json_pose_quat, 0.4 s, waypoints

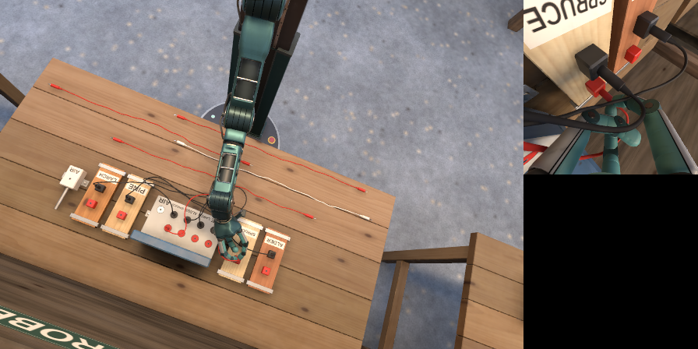R 674 196 76, 65 60 -46, 29 36 88, 17, tips 0 30 106, 10 6 151, -8 5 150. Base. Camera 728 119 1194, -31 5 -95, -34 93 16
{"arm": {"position": [0.674, 0.196, 0.076], "rotation": [0.221, 0.316, 0.795, 0.468], "gripper": 0.017, "thumb": [0.000, 0.030, 0.106], "index": [0.010, 0.006, 0.151], "middle": [-0.008, 0.005, 0.150]}, "base": [0.000, 0.000, 0.000]}

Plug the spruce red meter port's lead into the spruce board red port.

{"arm": {"position": [0.677, 0.197, 0.073], "rotation": [0.220, 0.316, 0.797, 0.466], "gripper": 0.001, "thumb": [0.000, 0.030, 0.107], "index": [-0.001, 0.001, 0.145], "middle": [0.002, -0.001, 0.144]}}
